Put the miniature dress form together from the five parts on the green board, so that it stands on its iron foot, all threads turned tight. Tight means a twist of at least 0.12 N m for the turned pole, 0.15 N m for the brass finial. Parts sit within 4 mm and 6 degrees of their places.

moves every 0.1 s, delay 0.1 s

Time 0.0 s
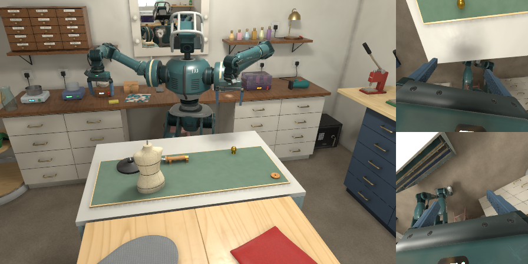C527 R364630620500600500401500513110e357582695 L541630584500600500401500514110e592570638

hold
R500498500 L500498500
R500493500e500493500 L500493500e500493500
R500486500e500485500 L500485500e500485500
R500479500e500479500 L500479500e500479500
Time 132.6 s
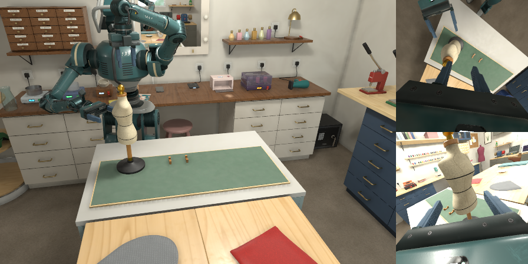C527 R403622527585505448448500415098e298635599 L428567529500600500587500550046e475539581

hold
hold
hold
hold
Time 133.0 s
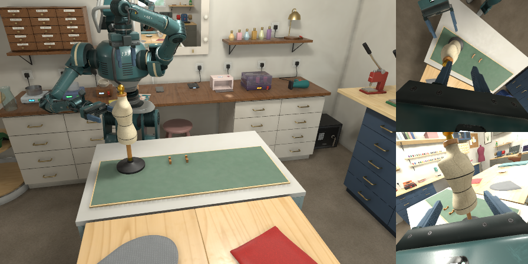C527 R403622527585505448448500415098e298635599 L428567529501600500587500550046e475539581

hold
hold
hold
hold
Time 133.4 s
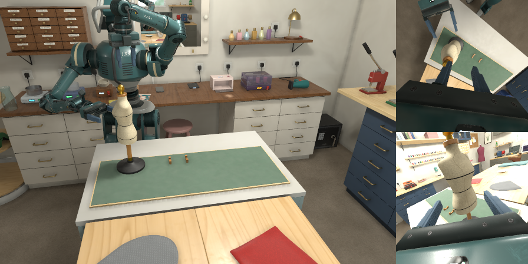C527 R403622526585505448448500415098e298635599 L428567529501600500587500550046e475539581

done
